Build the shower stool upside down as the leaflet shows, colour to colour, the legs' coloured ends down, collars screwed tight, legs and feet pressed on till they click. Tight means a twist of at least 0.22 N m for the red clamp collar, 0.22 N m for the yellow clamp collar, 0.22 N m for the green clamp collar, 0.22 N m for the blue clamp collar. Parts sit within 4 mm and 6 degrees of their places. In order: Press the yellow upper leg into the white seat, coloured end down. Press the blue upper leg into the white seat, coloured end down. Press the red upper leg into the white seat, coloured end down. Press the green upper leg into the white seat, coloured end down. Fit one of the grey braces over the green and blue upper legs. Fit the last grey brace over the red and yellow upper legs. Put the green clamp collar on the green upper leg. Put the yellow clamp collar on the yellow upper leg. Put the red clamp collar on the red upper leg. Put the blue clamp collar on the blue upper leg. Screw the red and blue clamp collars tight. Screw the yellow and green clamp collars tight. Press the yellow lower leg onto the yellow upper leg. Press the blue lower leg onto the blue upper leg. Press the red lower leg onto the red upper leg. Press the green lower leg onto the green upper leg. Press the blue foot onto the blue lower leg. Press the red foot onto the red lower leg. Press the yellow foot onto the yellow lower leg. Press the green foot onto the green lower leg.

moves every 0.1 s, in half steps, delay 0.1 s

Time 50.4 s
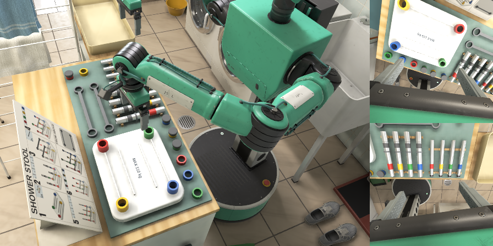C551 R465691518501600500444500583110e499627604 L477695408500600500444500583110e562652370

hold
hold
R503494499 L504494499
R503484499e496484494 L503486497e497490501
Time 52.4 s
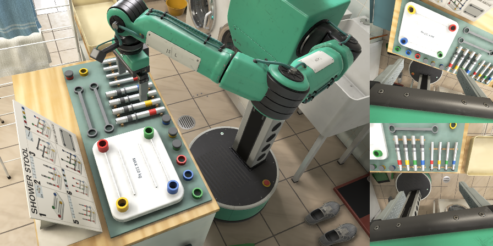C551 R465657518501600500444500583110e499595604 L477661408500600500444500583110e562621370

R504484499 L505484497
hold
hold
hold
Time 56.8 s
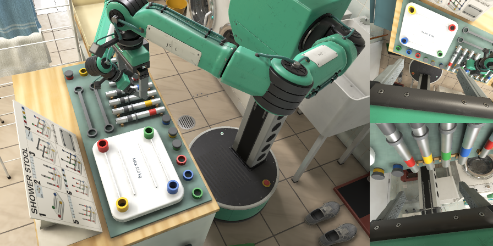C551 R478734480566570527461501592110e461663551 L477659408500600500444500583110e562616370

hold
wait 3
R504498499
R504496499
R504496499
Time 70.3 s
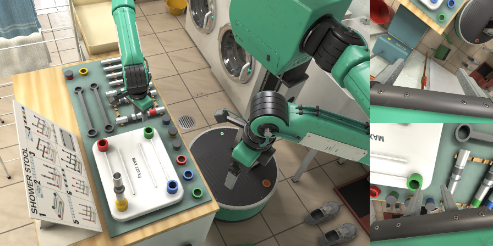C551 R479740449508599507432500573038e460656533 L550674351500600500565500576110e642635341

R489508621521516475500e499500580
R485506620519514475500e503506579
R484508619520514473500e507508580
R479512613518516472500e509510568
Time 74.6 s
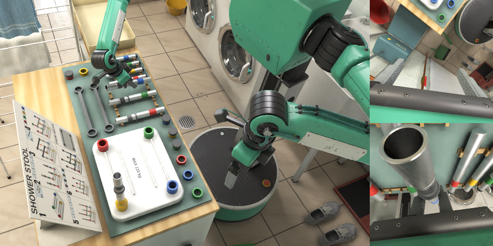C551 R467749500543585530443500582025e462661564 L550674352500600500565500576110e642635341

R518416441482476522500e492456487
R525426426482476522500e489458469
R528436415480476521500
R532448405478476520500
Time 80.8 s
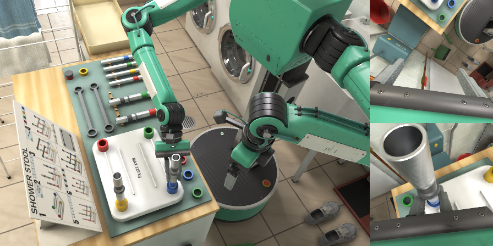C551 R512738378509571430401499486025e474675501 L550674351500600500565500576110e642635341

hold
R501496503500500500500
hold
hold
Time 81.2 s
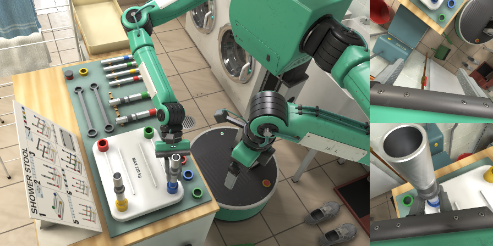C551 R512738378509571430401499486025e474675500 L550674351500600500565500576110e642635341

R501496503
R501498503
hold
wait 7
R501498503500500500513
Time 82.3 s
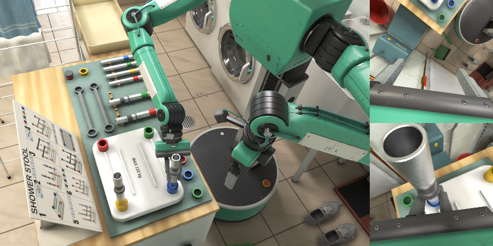C551 R512738378509571430401499486025e474675500 L550674351500600500565500576110e642635341

hold
hold
hold
R501498509506504500500
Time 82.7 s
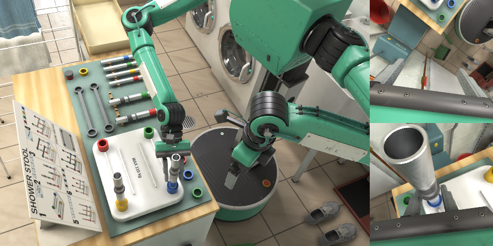C551 R512738378509571430401499486038e474675500 L550674351500600500565500576110e642635341

R499494521516512501500
R501492534525520502500
R502494545529524501500
R502498558530524499500
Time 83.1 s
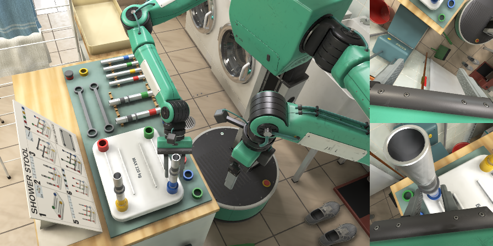C551 R512738382502579439400499496038e474672499 L550674351500600500565500576110e642635341

R500500570530524499500
R497498579528524497500
R496500583529524495500
R494502582529524495500
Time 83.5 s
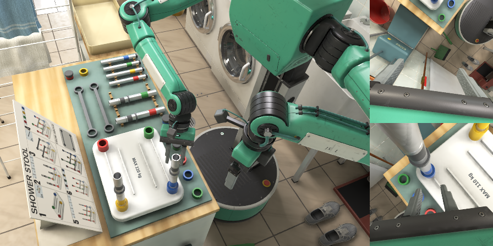C551 R511738397494590457401500513038e472668500 L550674351500600500565500576110e642635341

R492502582529524495500
R490502581530524493500
R488502580528524491500
R486502580529524489500
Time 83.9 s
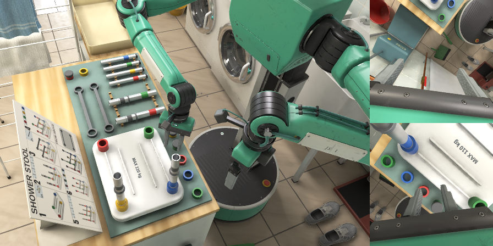C551 R509738413492597478405499530038e469665504 L550674351500600500565500576110e642635341

R484502581527524488500
R480504578527524488500
R480504578525524487500
R479504575526524485500
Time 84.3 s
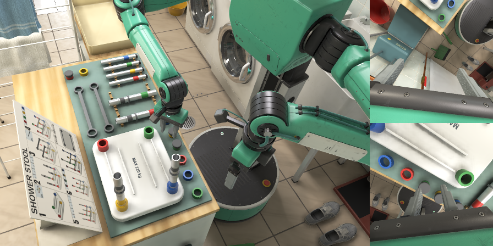C551 R506739429498600498411499546038e466664511 L550674351500600500565500576110e642635341

R477504577525524483500
R475504574525524483500
R474504571523524482500
R473506569523524482500
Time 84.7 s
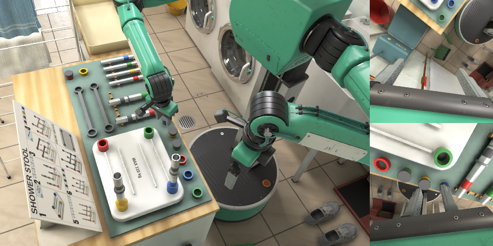C551 R501740444511598515421500561038e464665520 L550674351500600500565500576110e642635341

R471508568522524480500
R468508565520524479500
R465508562520524479500
R464512558520522479500
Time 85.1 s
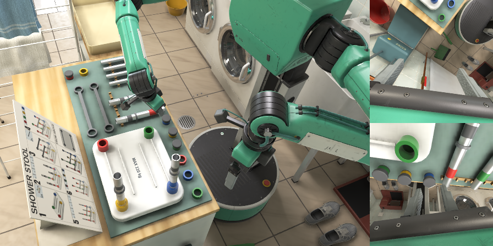C551 R494741457529592526432500574038e462667531 L550674351500600500565500576110e642635341

R463518549518522477500
R462522538516524476500
R470522528515524475500
R477518520515524475500
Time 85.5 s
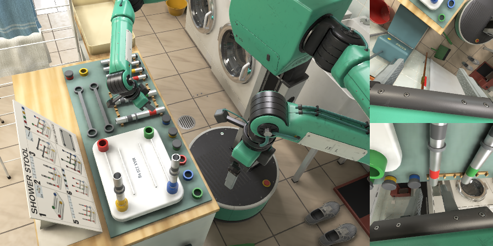C551 R486745466548582530446501584038e462670538 L550674351500600500565500576110e642635341

R485514512515524475500
R492508504511520480500
R497504501504510489500
R501500503
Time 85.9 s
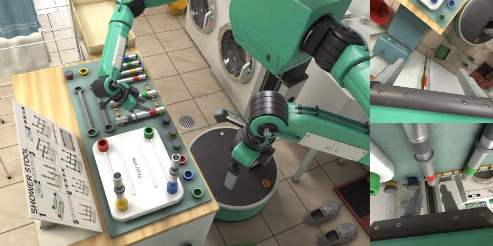C551 R483748467565570528460500591038e464676538 L550674351500600500565500576110e642635341

hold
hold
hold
R499498502
R499500502
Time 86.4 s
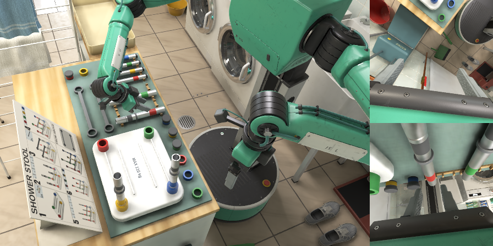C551 R483748467566570528460501592038e464676538 L550674351500600500565500576110e642635341

hold
hold
hold
R502536501502500501500
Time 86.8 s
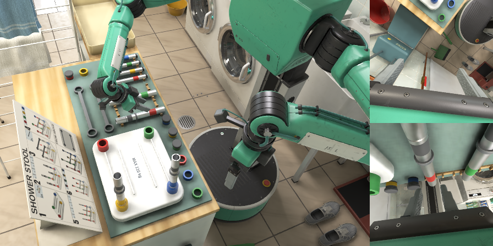C551 R483748467565570528460501592038e464676538 L550674351500600500565500576110e642635341

R500570500
R502574501
R499548502
R501524503
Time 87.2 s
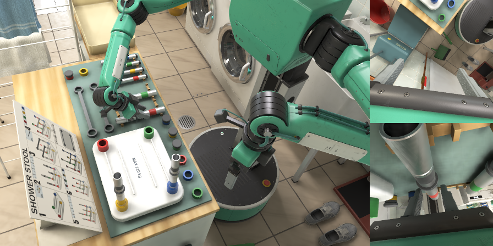C551 R483760467566570529460500592038e466682534 L550674351500600500565500576110e642635341

hold
hold
hold
R499498502499500502462
hold
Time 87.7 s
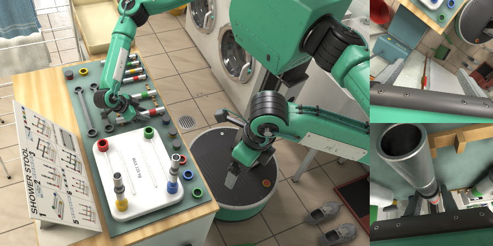C551 R483762467565570529460500592038e467683533 L550674351500600500565500576110e642635341

hold
hold
R501496503
R501488503
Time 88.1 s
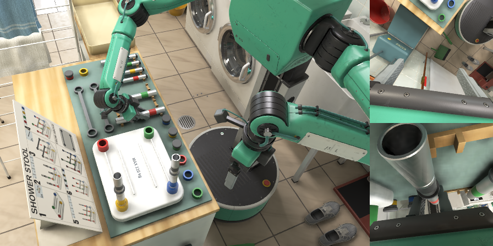C551 R483762467565570529460500592025e467683533 L550674351500600500565500576110e642635341

R500480500499500502500
R497470497494502513500e487472513
R492462493489506526500
R489450490487506534500
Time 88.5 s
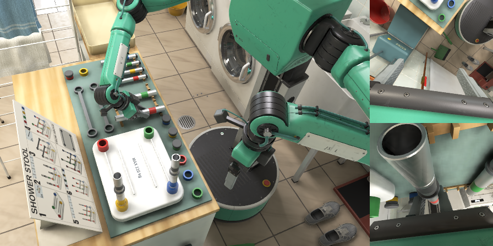C551 R483758466561575526461500592025e466680535 L550674351500600500565500576110e642635341

R485444487487506534500
R480442478487506534500
R475444473487506532500
R473446468487506534500
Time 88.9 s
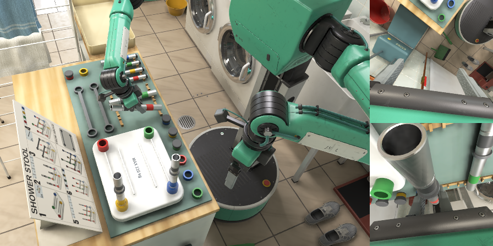C551 R479747462541590516465500594025e462670542 L550674351500600500565500576110e642635341

R468450464489506534500
R465454459489506534500
R464458456489506534500
R463462454489506534500
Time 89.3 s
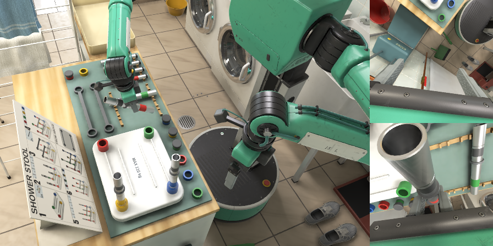C551 R472738454519598507469499595025e460662542 L550674351500600500565500576110e642635341

R461464451489506534500
R460466451491506535500e498468461
R458468450490506537500
R458470448490506537500
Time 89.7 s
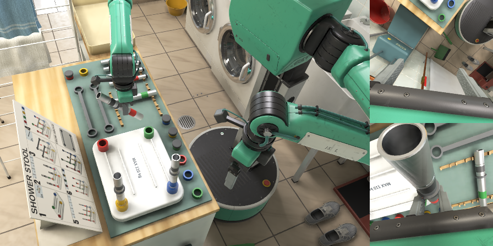C551 R464731444494600499474499596025e459656536 L550674351500600500565500576110e642635341

R456474448491506535500
R456476448492506535500
R456482448492506535500
R458490450492506537500
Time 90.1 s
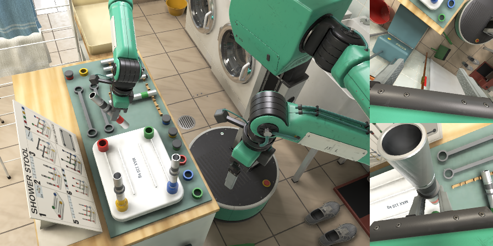C551 R454726432469595494478499598025e460652527 L550674351500600500565500576110e642635341

R460498455492506537500
R466504463492506535500
R472506472492506535500
R479506480494506536500
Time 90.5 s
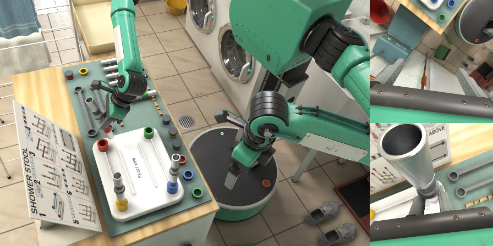C551 R446726423445583491483499598025e462651517 L550674351500600500565500576110e642635341

R485506489495506534500
R493502496497504522500
hold
hold
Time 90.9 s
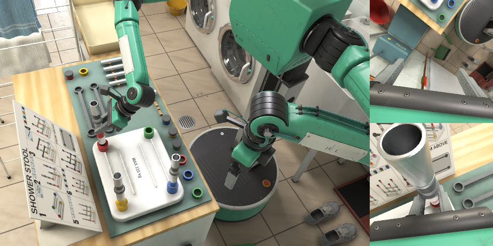C551 R443727420430571491486499599025e465654510 L550674351500600500565500576110e642635341

R501498504
hold
R501504504
R503512505
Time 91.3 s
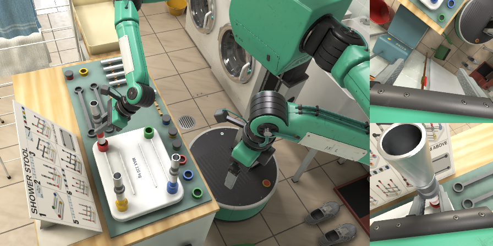C551 R443727420430571491486499599025e465654510 L550674351500600500565500576110e642635341

R502518507
R501518504
R501512504
hold
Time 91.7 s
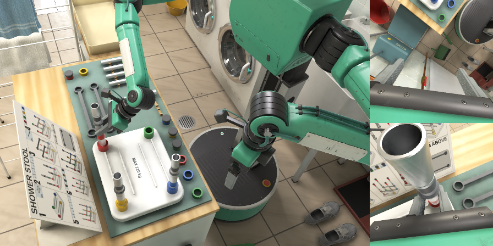C551 R443731420430571491486499599025e465656510 L550674351500600500565500576110e642635341

R501498503
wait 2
R501510503
R501524503
R501530503
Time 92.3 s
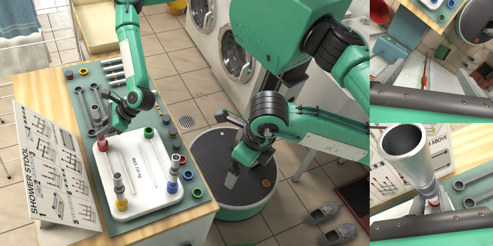C551 R443733420430571491486499599025e465656510 L550674351500600500565500576110e642635341

R501526503
R501524503
R501524504
R501526504
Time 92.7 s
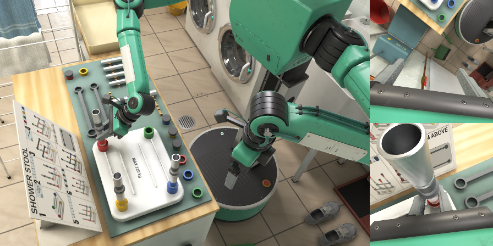C551 R443738420429570491486499599025e466660508 L550674351500600500565500576110e642635341

R501532504
R499534504
R499530504
R501514504
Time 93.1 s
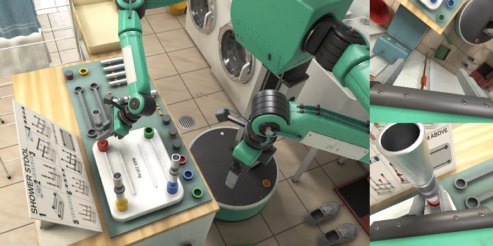C551 R444738420428569491487499599025e467661508 L551674352499600500565500576110e642635341

R499498504
R501494504
hold
hold
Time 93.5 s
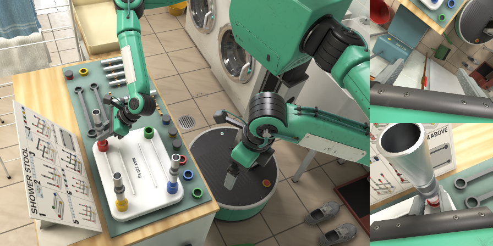C551 R443738420429570491487499599025e466660508 L550674351500600500565500576110e642635341

hold
R503496503500500500500
hold
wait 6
R501496503500500500513
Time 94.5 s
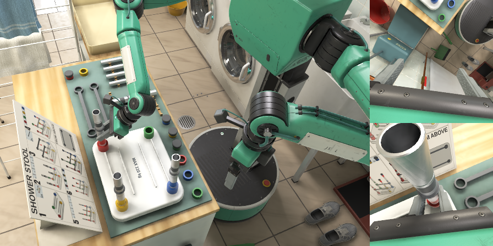C551 R444738420429570491487499599025e466660508 L550674351500600500565500576110e642635341

R501498503
hold
hold
hold
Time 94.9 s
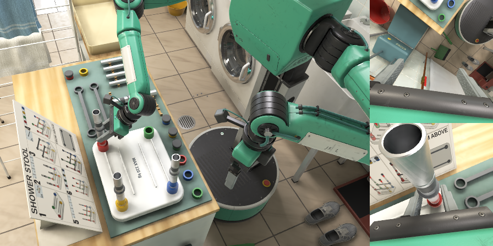C551 R444738420429570491487499599038e466660508 L550674351500600500565500576110e642635341

R509498505501498490500
R520498509503496473500
R534494513503494465500
R547494518504492463500
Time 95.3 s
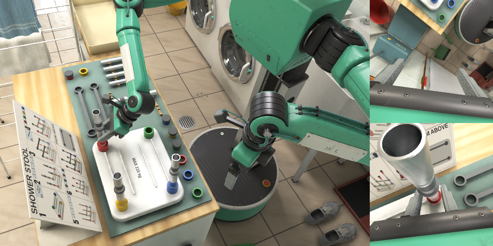C551 R445738421435576491485499599038e466659510 L550674351500600500565500576110e642635341

R558494528506492464500
R565494539508494465500
R563494551508494465500
R557496563508494465500
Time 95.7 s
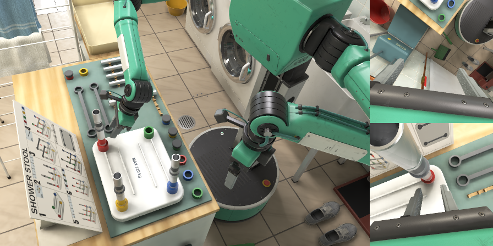C551 R457737426457590492480499598038e463657517 L550674351500600500565500576110e642635341

R547500573508494465500
R539504578508494463500
R530504582508494463500
R523504583509494465500
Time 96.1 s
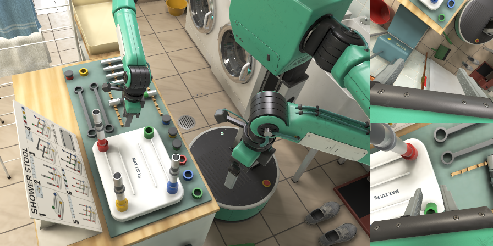C551 R467737439481598496475500597038e460657530 L550674351500600500565500576110e642635341

R520508587509494465500
R516508585510494463500
R511510586510494463500
R507510587511494466500
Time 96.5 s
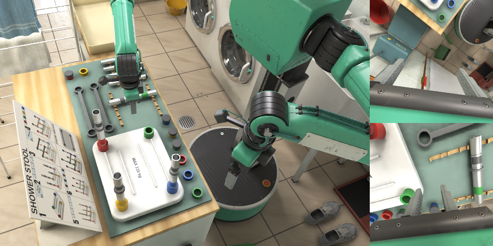C551 R471739456507600502471500596038e460659545 L550674351500600500565500576110e642635341

R507512587511494466500
R506512584511494466500
R503518581511494466500
R502526577513492466500
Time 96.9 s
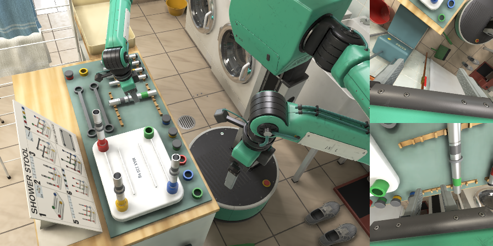C551 R472741474531594510467501594038e461661557 L550674351500600500565500576110e642635341

R501528568513494466500
R503524556513494466500
R503520541513494466500
R505516529513492466500
